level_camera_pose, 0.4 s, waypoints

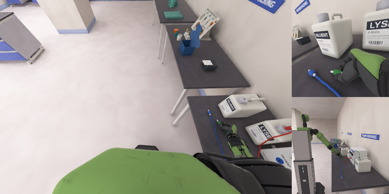R 592 765 230, -21 73 65, 95 -2 32, 4, tips 17 32 124, 16 58 125, 6 44 68, -10 40 60. Base. Head 4 58. Camera 777, 0 85 53, 100 0 0
R648691308479573565595498532004t500500500i500500500m500500500r500500500 B500500500 E500500

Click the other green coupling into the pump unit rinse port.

R648686308478573565595500532000t500513496i502488495m500500495r500502496
